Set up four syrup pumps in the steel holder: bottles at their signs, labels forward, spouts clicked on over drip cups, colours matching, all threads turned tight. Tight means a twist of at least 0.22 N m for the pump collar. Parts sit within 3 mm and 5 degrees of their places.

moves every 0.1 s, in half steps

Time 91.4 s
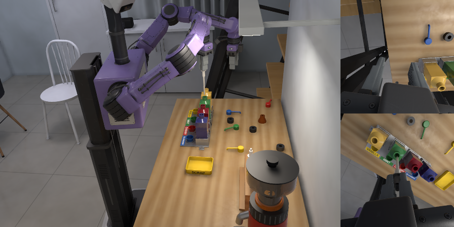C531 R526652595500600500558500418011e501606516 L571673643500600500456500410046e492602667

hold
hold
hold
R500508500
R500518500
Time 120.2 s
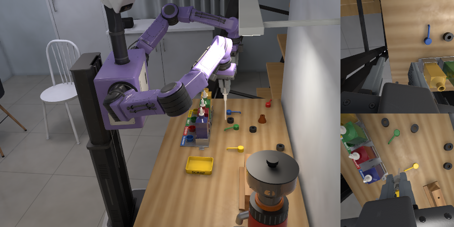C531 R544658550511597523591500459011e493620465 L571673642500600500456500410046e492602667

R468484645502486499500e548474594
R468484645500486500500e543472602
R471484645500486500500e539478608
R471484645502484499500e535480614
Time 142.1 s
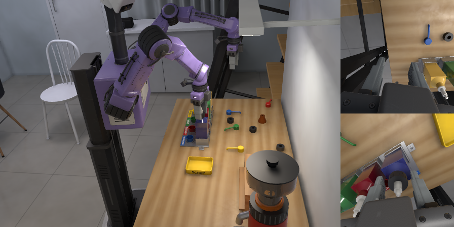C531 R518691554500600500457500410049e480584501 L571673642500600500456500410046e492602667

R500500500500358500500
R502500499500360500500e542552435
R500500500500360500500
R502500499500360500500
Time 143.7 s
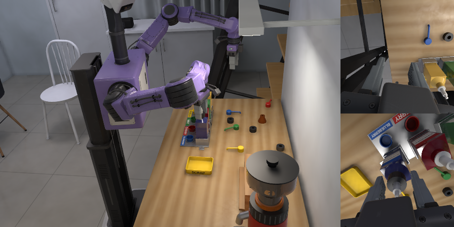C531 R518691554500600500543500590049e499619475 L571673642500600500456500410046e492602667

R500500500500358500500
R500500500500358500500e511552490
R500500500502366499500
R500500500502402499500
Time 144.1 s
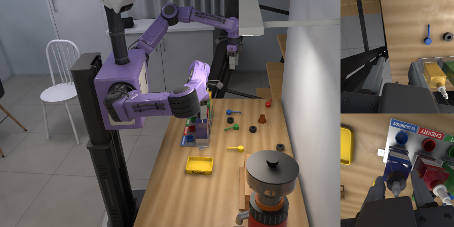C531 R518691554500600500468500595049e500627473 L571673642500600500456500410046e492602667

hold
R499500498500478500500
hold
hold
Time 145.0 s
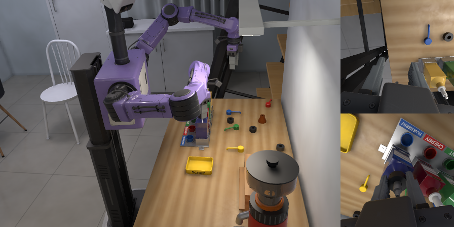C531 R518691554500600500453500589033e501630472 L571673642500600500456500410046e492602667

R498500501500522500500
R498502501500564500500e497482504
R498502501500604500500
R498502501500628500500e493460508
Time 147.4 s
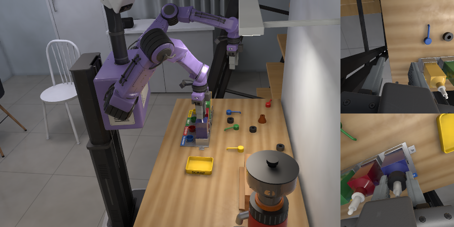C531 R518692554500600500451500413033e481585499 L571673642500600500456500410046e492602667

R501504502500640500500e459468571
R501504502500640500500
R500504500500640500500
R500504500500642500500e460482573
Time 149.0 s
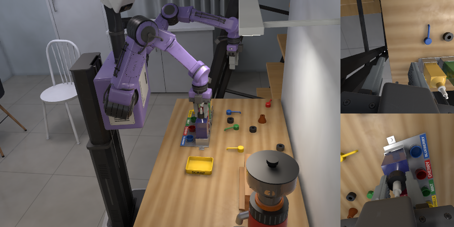C531 R518692554500600500405500532032e469578520 L571673642500600500456500410046e492602667

hold
hold
R500502500500504500518
hold
hold
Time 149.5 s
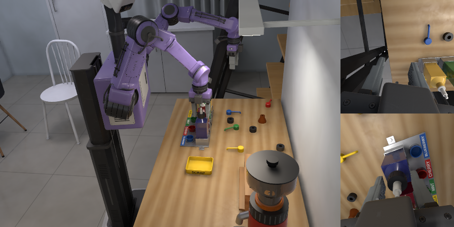C531 R518692554500600500406500533049e469578520 L571673642500600500456500410046e492602667

hold
R498484501
R498456501
R507432497498492501500e472484469
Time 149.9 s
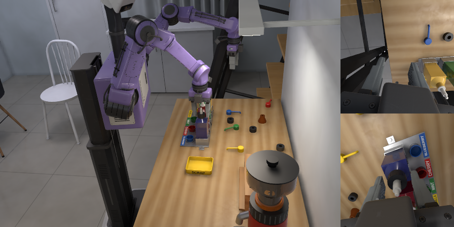C531 R518690554500600500406500534050e468578520 L571673642500600500456500410046e492602667

R522420490496480502500e479488461
R548424479492460502500e507498459
R583438464489438501500
R612454452485420501500
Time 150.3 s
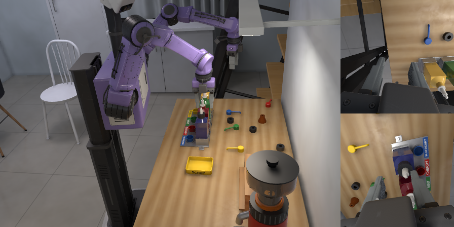C531 R524678552500600497401500517050e467577513 L570673642500600500456500410046e492602667

R633470444482410500500
R642480440481406498500e582548467
R646486440482404495500e583554464
R648496439483404493500e580560463
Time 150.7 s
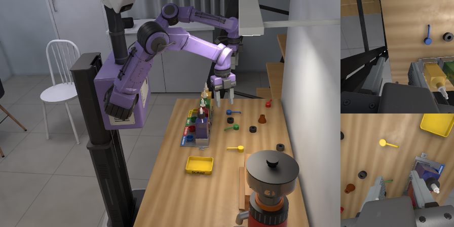C531 R543674544503599489404500473050e480584508 L571673642500600500456500410046e492602667

R649510441484402490500e576564463
R644532443485402487500e573570462
R637556449486402485500e568576458
R626580457489402483500
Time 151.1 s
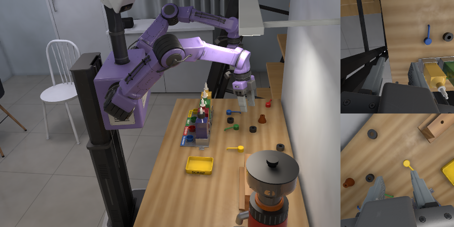C531 R569677534516598486436500423050e492595502 L571673642500600500456500410046e492602667

R613598463491402482500
R603612470495402480500
R592622475497402479500
R584626481498404479500e543618441
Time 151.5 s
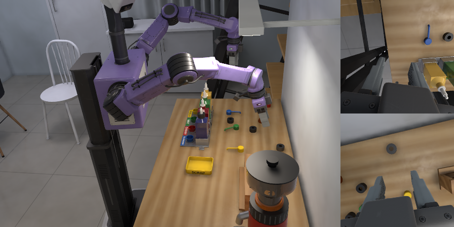C531 R587693529530595495485500401050e502610494 L571673642500600500456500410046e492602667

R576624487501406479500
R565612493504416480500
R550590498504434485500
R532562502504454489500
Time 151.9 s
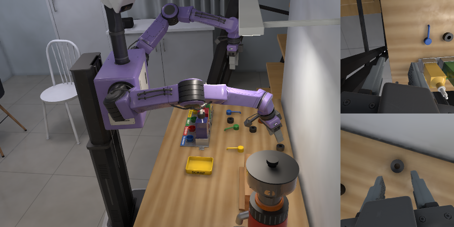C531 R598712527537592512532500405050e507629487 L571673642500600500456500410046e492602667

R518534505503474492500
hold
hold
hold
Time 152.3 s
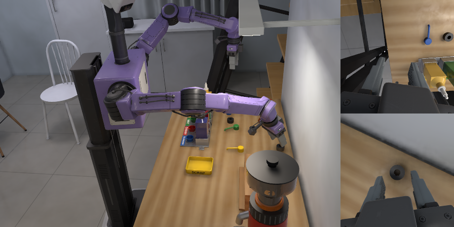C531 R600716527538591518542500409050e508634487 L571673642500600500456500410046e492602667

hold
R506518504
R512536507
R519548511
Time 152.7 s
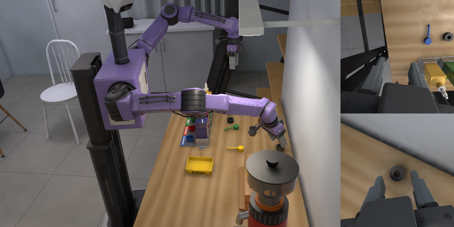C531 R601718528538591518543500409050e508636488 L571673642500600500456500410046e492602667

R520548510
R517540507
R512528505
R507516505
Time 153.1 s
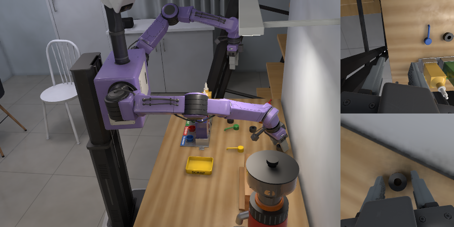C531 R604725529538591518543500410050e510643493 L571673642500600500456500410046e492602667

R505508502500500500460
R503504501500500500460
R502502499500500500460
R500500500500500500490
R497498499500500500490
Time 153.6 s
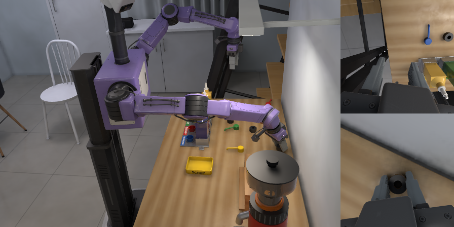C531 R604726529538591518542500409032e510645494 L571673642500600500456500410046e492602667

R488484499500496500490
R479466502500488500500
R460450513500468500500
R440442532500448500500e481464438
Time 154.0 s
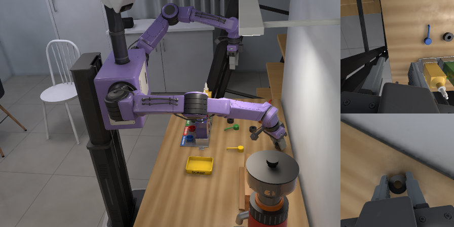C531 R602722530537591520548500412032e509640490 L571673642500600500456500410046e492602667

R417436549500426500500
R404432562500412500500
R395428569501402502500
R388428572501396502500
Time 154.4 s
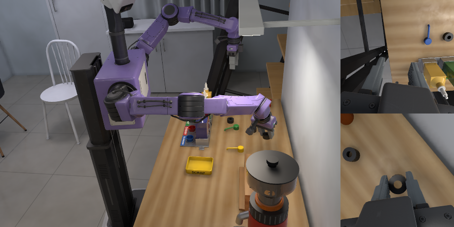C531 R588712538526591533580499441032e505635480 L571673642500600500456500410046e492602667

R387426570501394502500
R386426571501394502500e493494486
R385428569501394502500e498498496
R386428567501394502500
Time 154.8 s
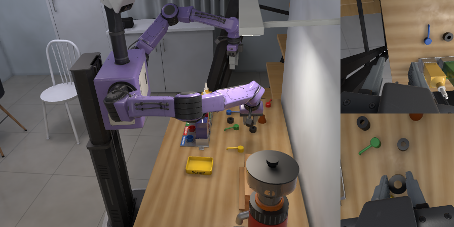C531 R570700550503591542600500494032e503633476 L571673642500600500456500410046e492602667

R386430562501394502500
R386428562501394502500
R386428562501394502500
R388428561501394502500e515478548
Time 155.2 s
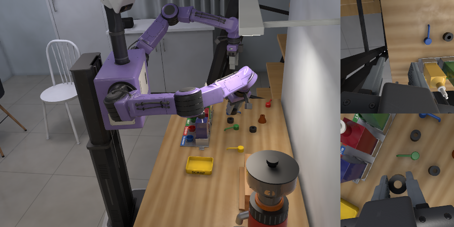C531 R552689559480591536587500549032e505630480 L571673642500600500456500410046e492602667

R388428559501394502500e516478557
R390428558501396502500e515474564
R396432555500400500500e513472567
R404436549500406500500e511472568
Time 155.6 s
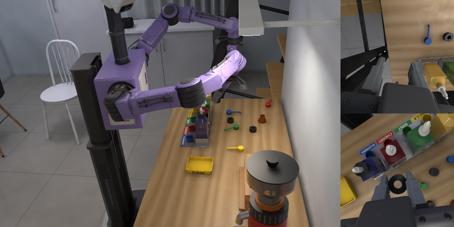C531 R536679567464591522552500585032e507626489 L571673642500600500456500410046e492602667

R422450540500424500500
R443460530501442502500
R466478517499464503500
hold
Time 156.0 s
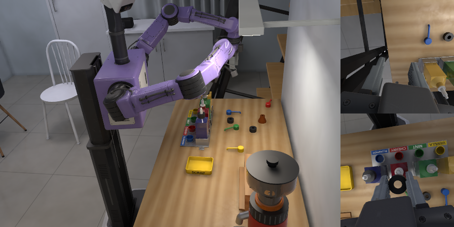C531 R524671574458591505512500599032e508623497 L571673643500600500456500410046e492602667

hold
R498498501
hold
hold
hold
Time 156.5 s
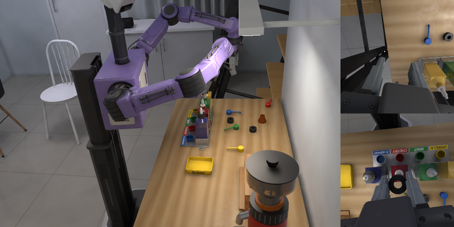C531 R523670574458591503508500600032e508622498 L571673642500600500456500410046e492602667

R491512500
R483524502
R480534501
R483538502
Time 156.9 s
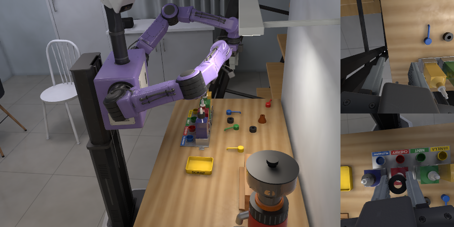C531 R521674575458591503508500600032e508623497 L571673642500600500456500410046e492602667

R491546500
R496552500
R500548500
R500542500
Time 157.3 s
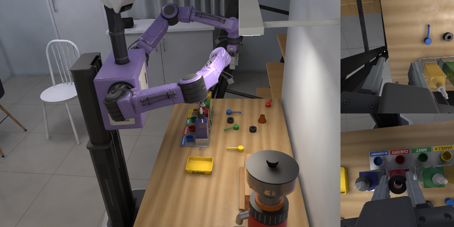C531 R520682575458590503509500600032e509627496 L571673642500600500456500410046e492602667

R500532500
R500526500e503520496
R500520500e503520496
R500516500
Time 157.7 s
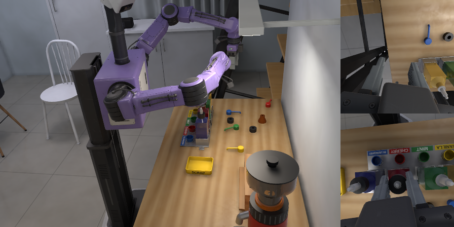C531 R520686575458591503509500600032e509630496 L571673642500600500456500410046e492602667

hold
R500506500
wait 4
R500500500
R500504500
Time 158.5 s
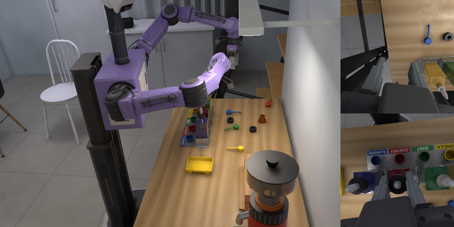C531 R520687575458591503509500600032e510632496 L571673642500600500456500410046e492602667

R500508500
R500512500
R500514500
hold
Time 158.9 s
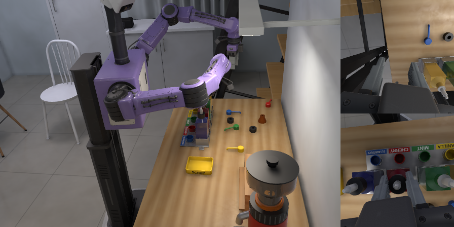C531 R520689575458591503509500600032e510632496 L571673642500600500456500410046e492602667

hold
R500504500
hold
hold
R500504500500500500518
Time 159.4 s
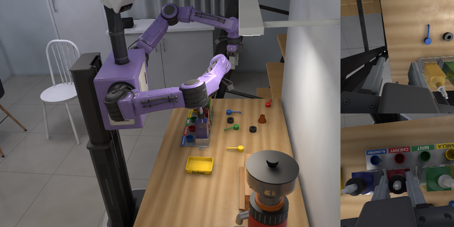C531 R520689575458591503509500600032e510632496 L570673642500600500456500410046e492602667

hold
hold
hold
R499500498501490497500
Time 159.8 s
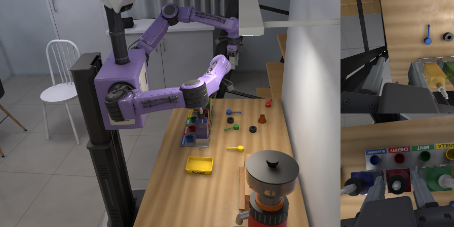C531 R520689575458591503508500600050e510633496 L571673642500600500456500410046e492602667

R499500498502472495500
R501500497502450490500
R503500496502428486500
R503500496503414483500e505506533
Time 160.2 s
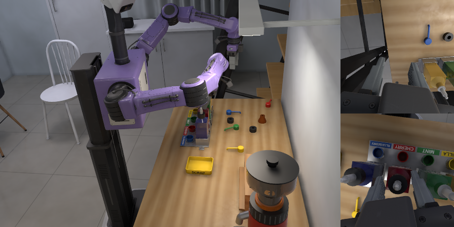C531 R520690574462592495486499599050e510633499 L571673642500600500456500410046e492602667

R503500496505404482500
R503500496509402482500
R505500496510400484500e503526507
R504500498513402485500
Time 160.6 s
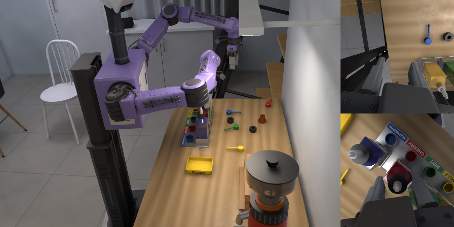C531 R521690574480596482432499573050e511635502 L571673642500600500456500410046e492602667

R504502500514402487500
R505502502517402489500e502554486
R505502502518400491500
R503502501520400495500e497574479
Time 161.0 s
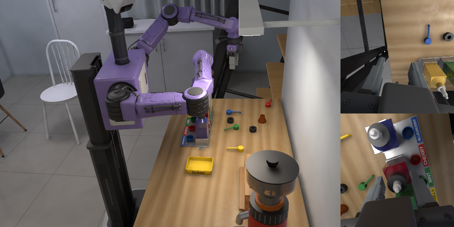C531 R522690574495599484404500527050e511643500 L571673643500600500456500410046e492602667

R503502501519402498500
R501502502518402500500
R502502504519402502500e486582485
R502502504517410503500
